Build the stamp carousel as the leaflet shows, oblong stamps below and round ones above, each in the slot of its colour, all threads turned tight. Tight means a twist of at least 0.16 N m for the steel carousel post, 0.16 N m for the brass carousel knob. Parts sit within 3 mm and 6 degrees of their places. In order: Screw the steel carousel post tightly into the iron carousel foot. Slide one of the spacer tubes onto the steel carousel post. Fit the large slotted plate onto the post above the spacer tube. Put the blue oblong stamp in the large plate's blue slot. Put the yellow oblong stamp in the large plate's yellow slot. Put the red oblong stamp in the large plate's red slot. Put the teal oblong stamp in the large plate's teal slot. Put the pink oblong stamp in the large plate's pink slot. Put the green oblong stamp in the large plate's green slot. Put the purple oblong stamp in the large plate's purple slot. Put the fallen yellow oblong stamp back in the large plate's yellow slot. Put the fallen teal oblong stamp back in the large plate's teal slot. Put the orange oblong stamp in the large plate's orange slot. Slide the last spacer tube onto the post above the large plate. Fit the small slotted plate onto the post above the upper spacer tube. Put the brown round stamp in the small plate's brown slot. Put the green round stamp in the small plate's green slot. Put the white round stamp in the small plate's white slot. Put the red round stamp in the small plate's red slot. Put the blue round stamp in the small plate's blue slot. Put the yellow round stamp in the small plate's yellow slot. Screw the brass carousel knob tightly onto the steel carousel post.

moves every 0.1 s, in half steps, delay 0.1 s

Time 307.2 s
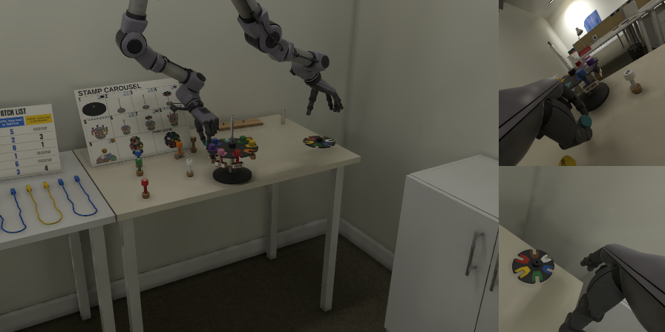C524 R572650734500600500587500549096t515488623i526605624m505606625r484606622l460602603e512566658 L463678719516595474436529571009t515470624i522436625m505455564r488458558l472461552e398583714

L517486496479474518500
L518486498479474518500
L517488501479474518500
L516488499479474518500
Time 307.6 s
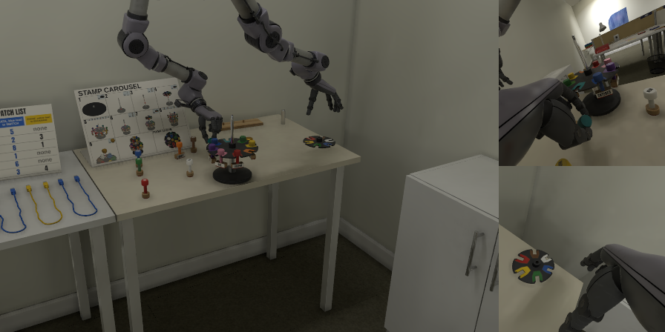C524 R572650734500600500587500549096t515488623i526605624m505606625r484606622l460602603e512566658 L466676718509593463422529555009t515470624i522436625m505455564r488458558l472461552e399583715

L515488498479474518500
L516488499479476518500
L516488499479476518500
L514488500479474518500
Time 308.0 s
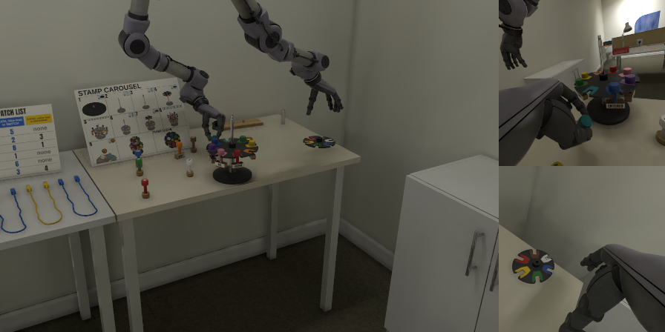C524 R572650734500600500587500549096t515488623i526605624m505606625r484606622l460602603e512566658 L470673717504586448408524532009t515470624i522436625m505455564r488458558l472461552e400583716

L513490499477474517500t502493499i499507499r500499500
L515490498477474517500
L516488499479474518500
L515488498479474518500
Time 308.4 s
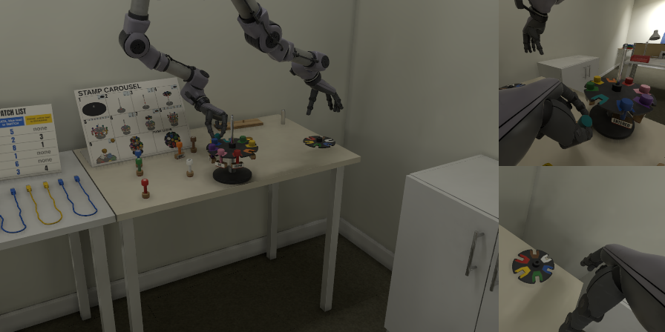C524 R572650734500600500587500549096t515488623i526605624m505606625r484606622l460602603e512566658 L473670716504576436402514510009t515470625i522436626m505455564r488458557l472461552e400583716

L513488499479474518500
L515488498479476518500
L515490498479476518500
L515490498479474518500
